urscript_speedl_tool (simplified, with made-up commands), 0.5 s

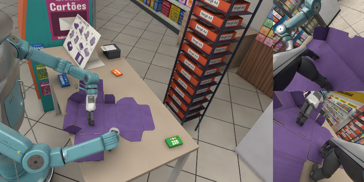R -13 898 627, 2 100 9, 21 -9 97, 29, tips 16 16 107, 16 77 108, 6 44 74. L -155 882 779, 2 100 -2, -21 2 98, 95, tips 15 8 124, 21 -98 126, 3 -106 124. Base. Camera 897, 8 64 76, 99 -13 0

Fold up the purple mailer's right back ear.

right: speedl(in_tool([0.006, 0.016, 0.000, 0.00, 0.00, 0.00]), a=5)
right: rq_move(178)
right: set_thumb([0.000, 0.000, 0.000])
right: set_index([0.000, 0.000, 0.000])
right: set_middle([0.000, 0.000, 0.000])
left: speedl(in_tool([0.000, 0.000, 0.000, 0.00, 0.00, 0.00]), a=5)
left: rq_move(43)
left: set_thumb([0.000, 0.000, 0.000])
left: set_index([0.000, 0.000, 0.000])
left: set_middle([0.000, 0.000, 0.000])
set_base([0.000, 0.000, 0.000])
